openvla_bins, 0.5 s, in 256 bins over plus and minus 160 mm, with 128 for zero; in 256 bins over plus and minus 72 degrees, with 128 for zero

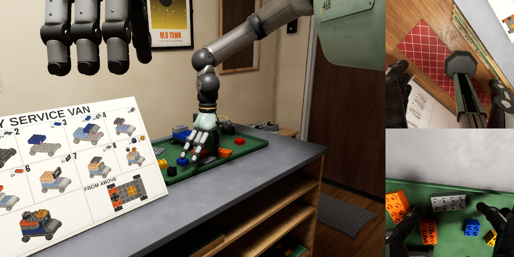R 50 84 906, 1 96 27, -64 21 -74, 87, tips 0 -52 145, 23 103 129, 0 52 147, -23 102 129. L -70 -77 264, 3 96 29, 10 -29 95, 126, tips 0 76 145, 23 -74 147, 0 -74 147, -23 -74 147. Base. Camera 397, -4 -96 -29

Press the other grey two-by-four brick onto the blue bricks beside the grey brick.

129 142 132 128 128 128 114 128 134 128 128 128 128 128 114 128 128 128 128 128 128 128 128 128 128 255 128 128 128 128 128 128 128 128 128 128 128 128 128 128 128
